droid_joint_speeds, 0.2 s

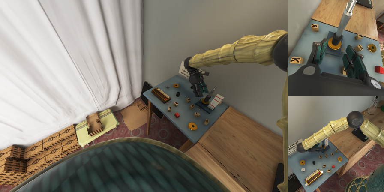R joints 119 -13 38 73 -52 -96 -22, 758 64 96, -15 -69 -71, -98 20 1, 56. Torso joints 551. Camera 110 53 599, 51 45 -74, 66 -75 0

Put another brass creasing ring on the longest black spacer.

[0.11, -0.04, 0.10, 0.25, 0.10, 0.04, 0.20, 0.40, -0.001]
